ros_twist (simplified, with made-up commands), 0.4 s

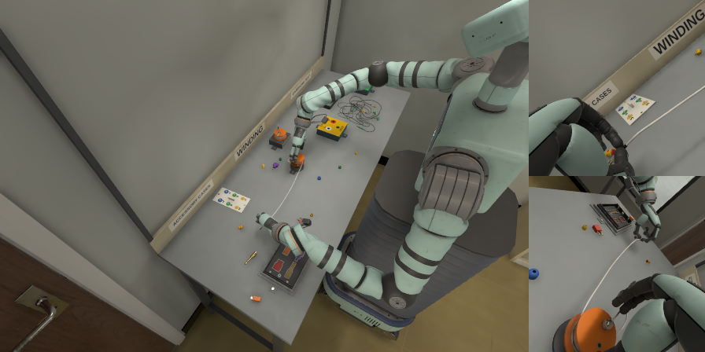R 496 2 81, 1 -2 -100, -7 100 -2, 60, tips 13 3 105, 18 75 105, 4 76 105. L 451 335 45, 36 -19 -91, -93 4 -37, 0, tips 14 -31 91, 16 -45 92, 5 -37 57. Base. Camera 164 737 906, 36 -52 -77, -85 -53 -3

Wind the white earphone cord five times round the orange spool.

right_twist: {linear: {x: -0.003, y: -0.001, z: -0.001}, angular: {x: -0.01, y: 0.01, z: -1.82}}
right_gripper: {position: 0.060}
right_thumb: {thumb_x: 0.000, thumb_y: 0.000, thumb_z: 0.000}
right_index: {index_x: 0.000, index_y: 0.000, index_z: 0.000}
right_middle: {middle_x: 0.000, middle_y: 0.000, middle_z: 0.000}
left_twist: {linear: {x: 0.000, y: 0.000, z: 0.000}, angular: {x: 0.00, y: 0.00, z: 0.00}}
left_gripper: {position: 0.000}
left_thumb: {thumb_x: 0.000, thumb_y: 0.000, thumb_z: 0.000}
left_index: {index_x: 0.000, index_y: 0.000, index_z: 0.000}
left_middle: {middle_x: 0.000, middle_y: 0.000, middle_z: 0.000}
cmd_vel: {linear: {x: 0.000, y: 0.000}, angular: {z: 0.000}}
